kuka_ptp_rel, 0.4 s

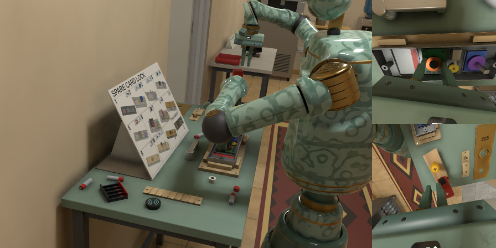R joints 136 75 -107 129 153 -123 7, 346 -323 270, 0 0 -100, 100 0 0, 13. L joints 69 12 -84 109 106 -122 122, 346 -11 39, 0 0 -100, -25 -97 0, 36. Torso joints 323. Base. Camera 208 1251 613, 21 -90 -37, -96 -26 8

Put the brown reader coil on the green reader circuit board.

L: PTP_REL {A1 -0.11, A2 0.20, A3 -0.07, A4 0.25, A5 -0.22, A6 0.06, A7 -0.01}
L: GRIP(51.4)
